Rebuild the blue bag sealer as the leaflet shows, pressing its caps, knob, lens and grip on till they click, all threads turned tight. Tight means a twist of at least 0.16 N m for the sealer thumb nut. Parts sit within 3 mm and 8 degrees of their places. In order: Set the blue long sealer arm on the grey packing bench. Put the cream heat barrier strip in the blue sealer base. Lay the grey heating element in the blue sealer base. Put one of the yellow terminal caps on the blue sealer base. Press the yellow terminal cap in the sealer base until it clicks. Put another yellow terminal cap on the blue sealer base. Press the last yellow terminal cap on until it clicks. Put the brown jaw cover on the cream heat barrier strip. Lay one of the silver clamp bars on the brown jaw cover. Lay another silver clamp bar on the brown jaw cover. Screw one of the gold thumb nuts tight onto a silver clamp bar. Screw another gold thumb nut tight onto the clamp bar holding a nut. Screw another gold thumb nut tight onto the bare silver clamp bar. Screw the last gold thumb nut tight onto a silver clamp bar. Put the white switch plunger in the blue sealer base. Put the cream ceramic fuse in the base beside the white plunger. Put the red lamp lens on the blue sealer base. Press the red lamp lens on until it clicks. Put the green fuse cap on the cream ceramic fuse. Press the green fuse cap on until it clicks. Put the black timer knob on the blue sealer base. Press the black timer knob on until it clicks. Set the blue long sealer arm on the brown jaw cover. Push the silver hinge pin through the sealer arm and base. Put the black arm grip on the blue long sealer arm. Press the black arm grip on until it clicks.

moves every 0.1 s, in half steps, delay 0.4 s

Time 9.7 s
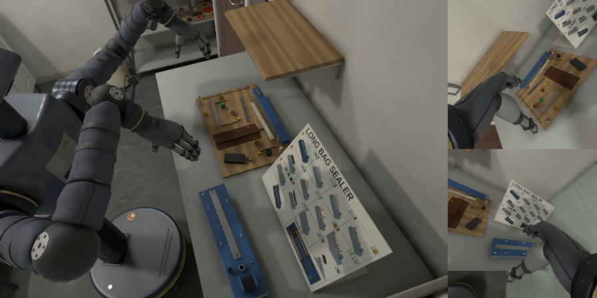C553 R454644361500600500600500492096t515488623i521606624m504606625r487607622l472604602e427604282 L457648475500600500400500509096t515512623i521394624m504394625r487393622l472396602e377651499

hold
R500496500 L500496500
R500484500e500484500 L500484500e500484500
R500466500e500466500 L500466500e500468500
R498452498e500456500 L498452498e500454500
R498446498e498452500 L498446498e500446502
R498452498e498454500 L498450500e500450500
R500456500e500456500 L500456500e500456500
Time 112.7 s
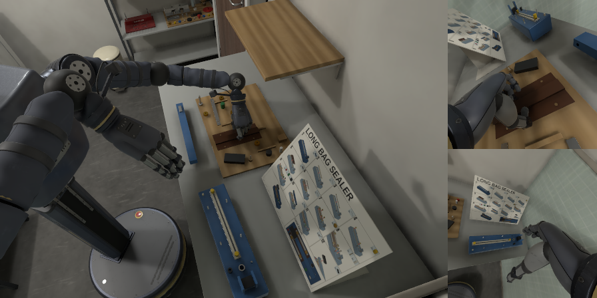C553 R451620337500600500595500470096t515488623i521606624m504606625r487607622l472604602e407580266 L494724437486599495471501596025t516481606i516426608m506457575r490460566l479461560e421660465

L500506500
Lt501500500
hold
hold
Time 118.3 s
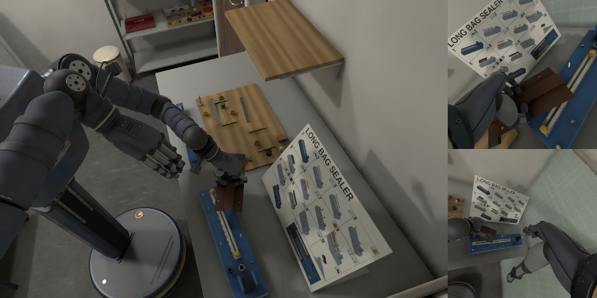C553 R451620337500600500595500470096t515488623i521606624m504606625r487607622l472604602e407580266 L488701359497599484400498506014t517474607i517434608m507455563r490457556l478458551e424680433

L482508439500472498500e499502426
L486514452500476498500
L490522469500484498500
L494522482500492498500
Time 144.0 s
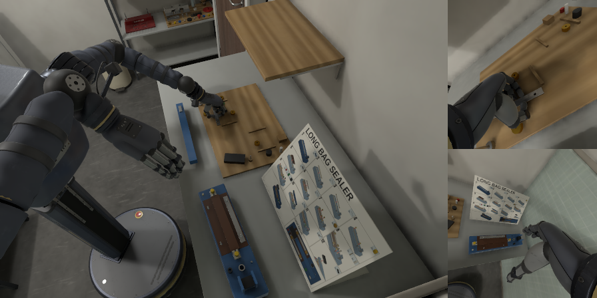C553 R451620337500600500595500470096t515488623i521606624m504606625r487607622l472604602e407580266 L472727468502600490403500477005t518469606i518442608m506456574r490460566l479461559e377647488

Lm500500497
Lm500500497r500500497l500500498
Lm500500497r500500497l500500498
hold
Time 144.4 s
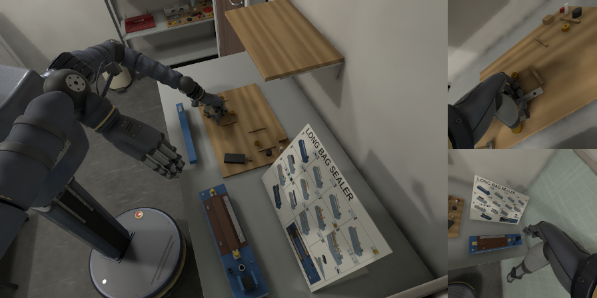C553 R451620337500600500595500470096t515488623i521606624m504606625r487607622l472604602e407580266 L472727468502600490403500477004t518468607i518441608m507456570r490460562l479461556e377647488

L500500498m500500497r500499498l500499498
L501498494
L503498484
L504500472m500499498r499499499l500499499
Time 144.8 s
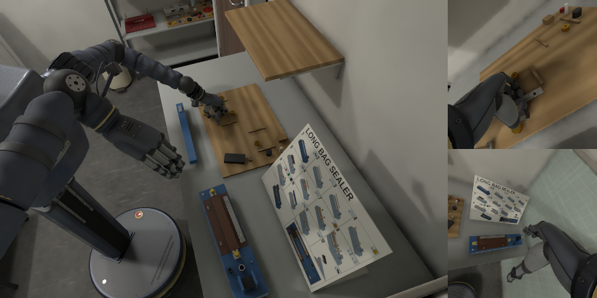C553 R451620337500600500595500470096t515488623i521606624m504606625r487607622l472604602e407580266 L472727468502600490403500477004t518468607i518441608m507456566r490460558l479460553e377647488

L503500466
L504500464
L504502470r500498499
L503502478
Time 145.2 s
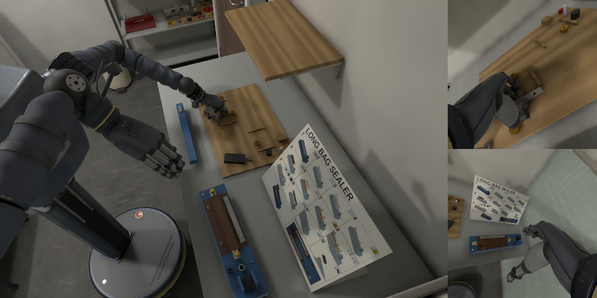C553 R451620337500600500595500470096t515488623i521606624m504606625r487607622l472604602e407580266 L473727465502600490403500477004t518468607i518441608m507456564r490459557l479459552e377649487

L501500488
hold
hold
hold
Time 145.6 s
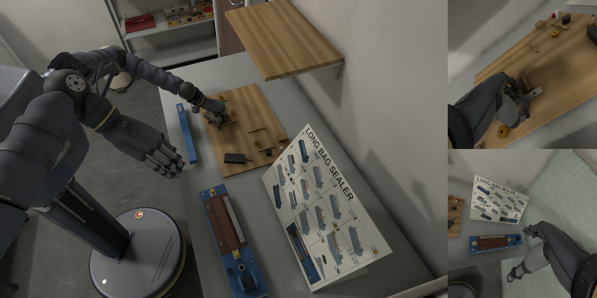C553 R451620337500600500595500470096t515488623i521606624m504606625r487607622l472604602e407580266 L474728459502600491403500477005t518468607i518441608m507455563r490457556l478459551e378653485

L500498500t500497498i501504498
L500496500t500500501i500501500
Lt500502500i500498500
L500494500t500504501i499497500
L500488500t500507500i499491500m500501503r500501502l500501501
L500482502t500505500m500501507r500500504l501503503
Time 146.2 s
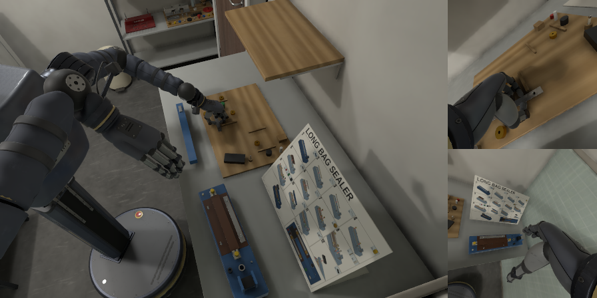C553 R451620337500600500595500470096t515488623i521606624m504606625r487607622l472604602e407580266 L474728458502600490403500477005t518468607i518441608m507455563r490457556l478459551e378653485

L496480520496500499500t499502499m500502507r500501505l501502505
L492484537492500498500i500499499m500500506r500501503
L492496539492500498500m500500505r500503504l500500502
L492506527494500499500r500502504l500500502
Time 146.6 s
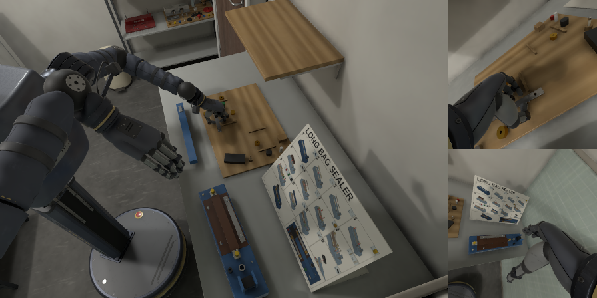C553 R451620337500600500595500470096t515488623i521606624m504606625r487607622l472604602e407580266 L474726458502600490403500477013t518473607i517435608m507456565r490457557l478459552e378651486

L495506513
Lr500500502l500500502
Lr500500502
Ll500500502
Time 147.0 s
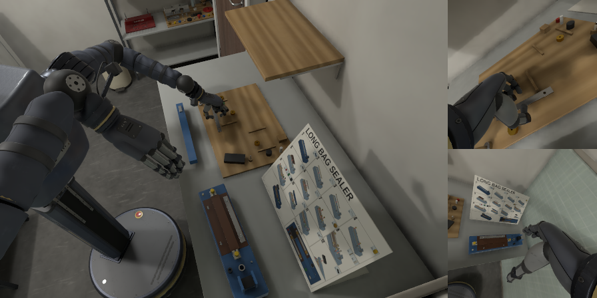C553 R450620337500600500595500470096t515488623i521606624m504606625r487607622l472604602e407580266 L472724464503599486403500477014t517474607i517433607m507457573r490460563l479461556e375646488

hold
L500500500
hold
hold
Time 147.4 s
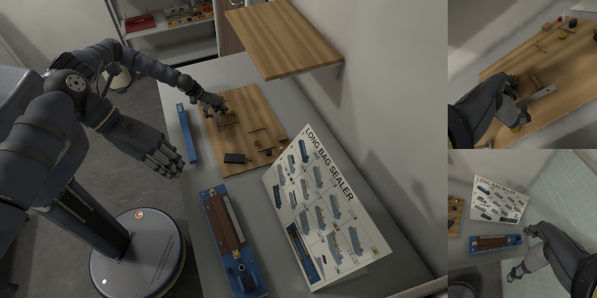C553 R451620337500600500595500470096t515488623i521606624m504606625r487607622l472604602e407580266 L472724465503599485403500477014t517474607i517433607m507457574r490460566l478461559e375646488

L500510500
L500518500498502500500
L500520500e506504499
L498516500e504504499
L500510500e502504498
Le502502498
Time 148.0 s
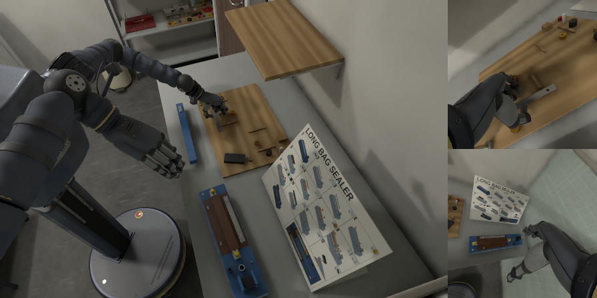C553 R451620337500600500595500470096t515488623i521606624m504606625r487607622l472604602e407580266 L472726465503599485403500477014t517474607i517433607m507457574r490460566l478461559e376647488

hold
hold
hold
L500502500
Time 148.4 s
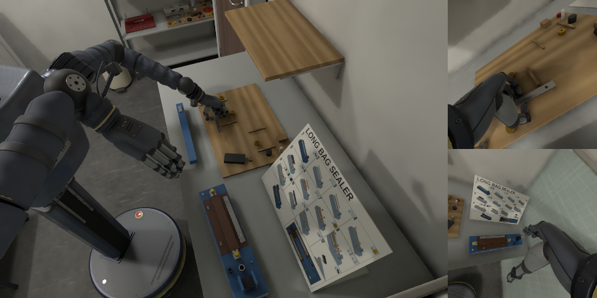C553 R451620337500600500595500470096t515488623i521606624m504606625r487607622l472604602e407580266 L472729465503599484402500478014t517474606i517433607m507457574r490460566l478461559e376647488

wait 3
Lt501496500i500504500
Lt501495500
Li501505500
Li500505500
Li501505500
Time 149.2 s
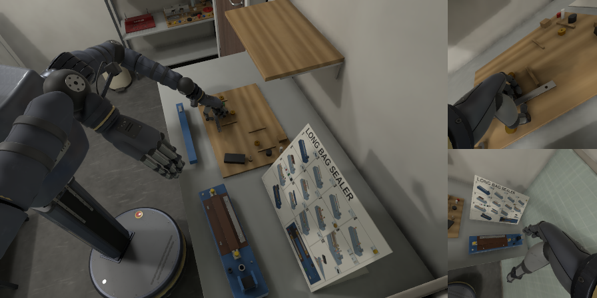C553 R451620337500600500595500470096t515488623i521606624m504606625r487607622l472604602e407580266 L472729465503599484402500478014t517474606i517433607m507457574r490460566l478461559e376647488

Lt500498500i501505500
Lt500497500i501505500
Lt500501500i500501500
Lt500498498i500502498m500500499r500500498l501500499
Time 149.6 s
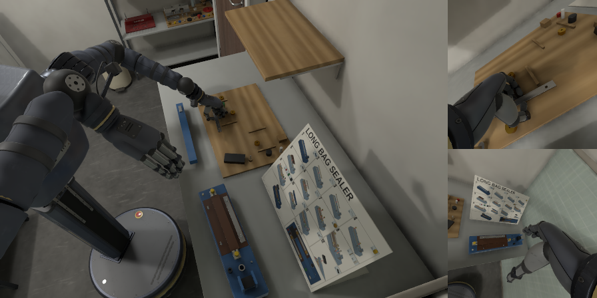C553 R451620337500600500595500470096t515488623i521606624m504606625r487607622l472604602e407580266 L472729465503599484402500478006t518469606i518439608m507457574r490460566l478461559e376647488

Lt500497498i500503498m500500497r500500497l501499497
Lt500496498i500504498r500500497
Lt500496499i501505498m500500497r500500497l500500497
Lt500496498i501506497m500500497r500500497l500500498
Lt500495498i501507497m500500497r500500497l500500498
